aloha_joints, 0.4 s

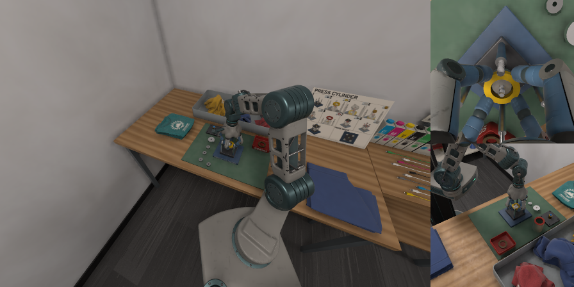R joints 49 -63 22 107 0 51 48, 534 -31 92, 0 0 -100, 84 -55 0, 41, tips 0 -30 157, 30 0 157, 0 30 158, -30 0 158. Torso joints 584. Base. Camera 16 149 733, 64 -12 -76, -18 -98 0
[0.849, -1.102, 0.383, 1.867, 0.001, 0.892, 0.831, 0.25, 0.000, -0.030, 0.157, 0.030, 0.000, 0.157, 0.000, 0.030, 0.158, -0.030, 0.000, 0.158, 0.584, 0.000, 0.000, 0.000]

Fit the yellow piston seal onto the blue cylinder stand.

[0.849, -1.103, 0.397, 1.875, 0.001, 0.869, 0.831, 0.16, 0.000, -0.020, 0.154, 0.015, 0.000, 0.151, 0.000, 0.013, 0.151, -0.014, 0.000, 0.151, 0.584, 0.000, 0.000, 0.000]
